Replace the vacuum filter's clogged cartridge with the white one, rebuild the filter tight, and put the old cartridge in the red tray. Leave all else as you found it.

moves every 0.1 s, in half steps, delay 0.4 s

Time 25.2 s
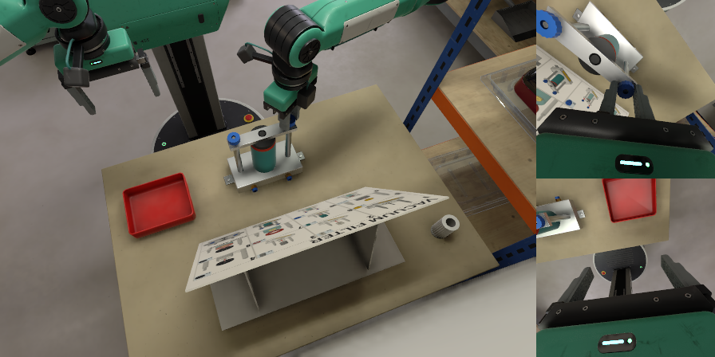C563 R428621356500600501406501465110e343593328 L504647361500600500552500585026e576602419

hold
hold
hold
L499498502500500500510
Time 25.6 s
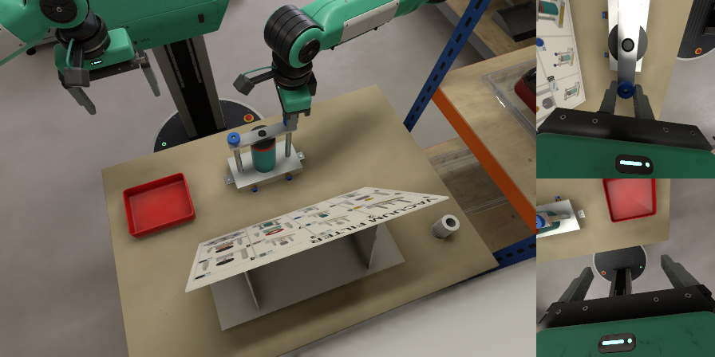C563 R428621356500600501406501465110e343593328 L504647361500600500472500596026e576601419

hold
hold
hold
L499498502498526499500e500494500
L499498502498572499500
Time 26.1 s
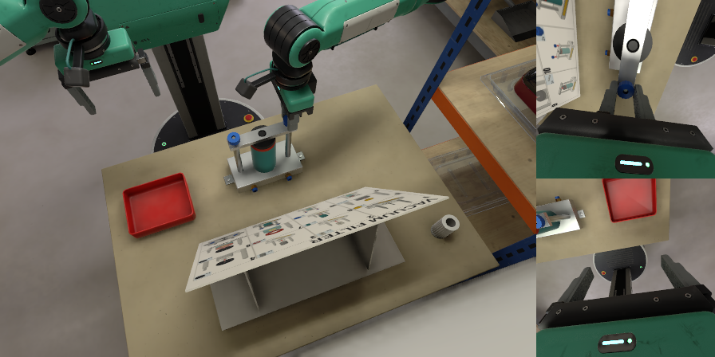C563 R428621356500600501406501465110e343593328 L504647361500600500468500595027e576601419

L498498503500606500500
L499498502500620500500
L500500503500618500500
L500498503500620500500e498500499
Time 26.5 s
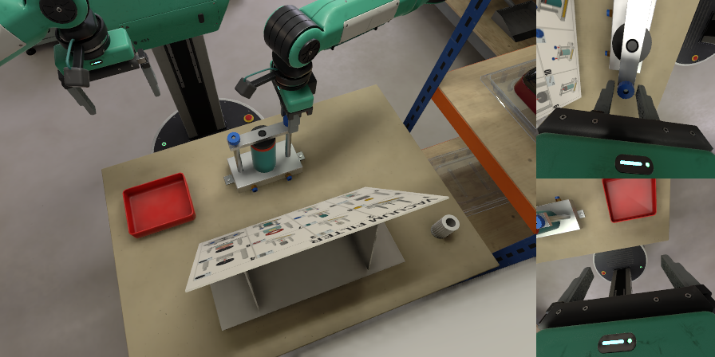C563 R428621356500600501406501465110e343593328 L504647361500600500475500597036e576601419

L499498502500618500500
L499498502498620499500
L499498502498620499500
L499498502501620498500
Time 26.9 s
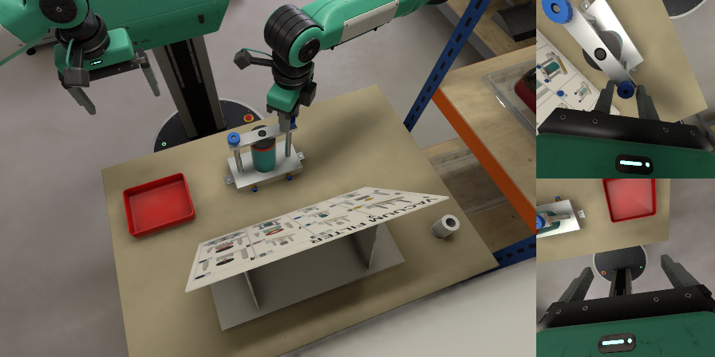C563 R428621356500600501406501465110e343593328 L504647361500600500555500584036e576602419

L498500503501618498500e498502496
L499500502500620500500
L499498502500618500500
L499498502500620500500
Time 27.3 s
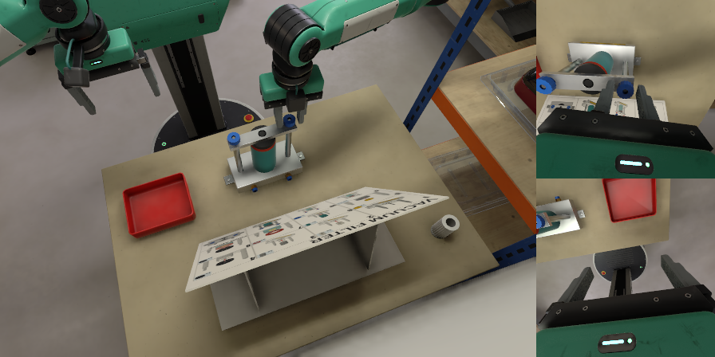C563 R428621356500600501406501465110e343593328 L505647361500600499599500510036e576603419

L499498502500620500500
L500498503500620500500e500500500
L500498503500618500500
L499498502500618500500
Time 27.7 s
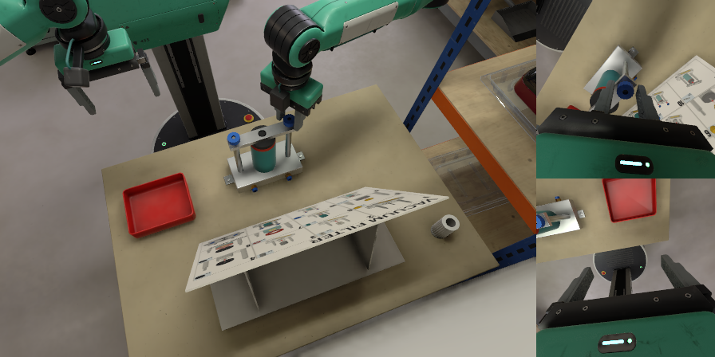C563 R428621356500600501406501465110e343593328 L504647361500600500571500429036e576604419

L499498502500620500500
L499498502500620497500
L499498502500618497500e500500497
L499498502500618500500
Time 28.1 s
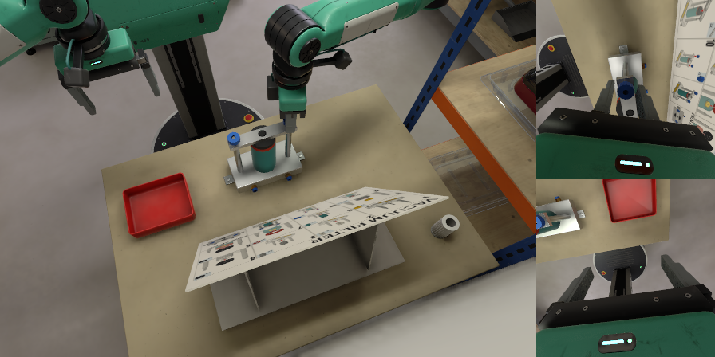C563 R428621356500600501406501465110e343593328 L505647361500600500490500400036e576604419

L499498502500592500464
L499500502500546500500
L499498502
hold
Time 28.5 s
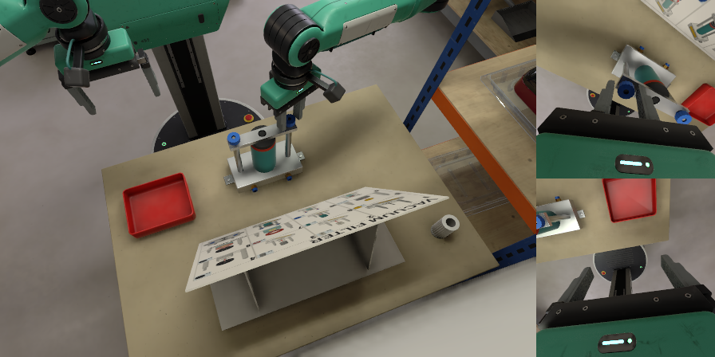C563 R428621356500600501406501465110e343593328 L504647361500600500416500445036e576605419

L500498503500474500500
L500498503500426500500
L500498503500392500500e500492500
L500498503500380500500
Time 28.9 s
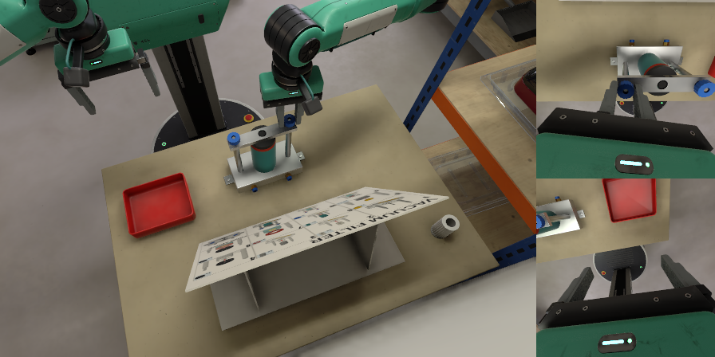C563 R428621356500600501406501465110e343593328 L504647361500600500401500484025e576606419

L500498503500380500500
L500498503500380500500
L500498503499380502500
L500498503499380502500e500494500
